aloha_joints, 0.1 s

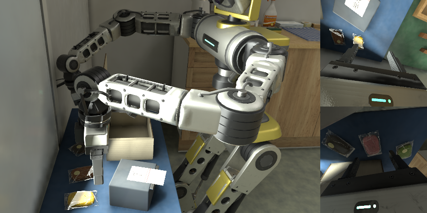R joints 91 23 -116 65 111 -79 35, 501 -169 73, -25 -1 -97, 2 -100 0, 85. L joints 86 51 -84 89 87 -93 -146, 490 282 175, 0 0 -100, 7 100 0, 85. Torso joints 390. Base. Camera 515 858 625, -25 -86 -45, -97 26 4
[1.503, 0.898, -1.472, 1.562, 1.526, -1.615, -2.549, 0.77, 1.591, 0.402, -2.021, 1.130, 1.941, -1.382, 0.617, 0.77, 0.390, 0.000, 0.000, 0.000]

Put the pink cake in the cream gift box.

[1.492, 0.871, -1.458, 1.566, 1.525, -1.584, -2.519, 0.77, 1.561, 0.386, -2.020, 1.098, 1.930, -1.369, 0.597, 0.77, 0.390, 0.000, 0.000, 0.000]
